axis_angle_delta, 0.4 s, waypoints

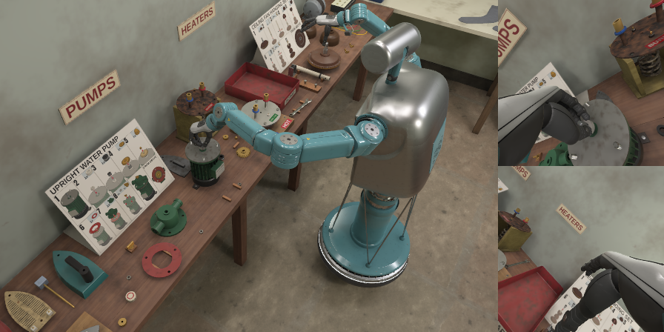R 540 -271 339, 41 9 -91, 89 19 42, 96, tips 15 -12 123, 21 106 124, 4 106 125. L 655 440 196, 2 0 -100, -94 -33 -2, 6, tips 14 -35 124, 24 -58 125, 6 -53 119. Base. Camera -118 1330 1347, 36 -57 -74, -85 -53 0

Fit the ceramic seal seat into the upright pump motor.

right position: 0.3 0.2 -0.1; rotation: -0.85 -0.53 0.06 0.2
left position: -0.1 0.1 0.1; rotation: -0.06 1.00 -0.03 0.8; gripper: 0.7; thumb: 0.0 0.1 0.0; index: 0.0 -0.1 0.0; middle: 0.0 -0.1 0.0
base: 0.0 0.0 0.0
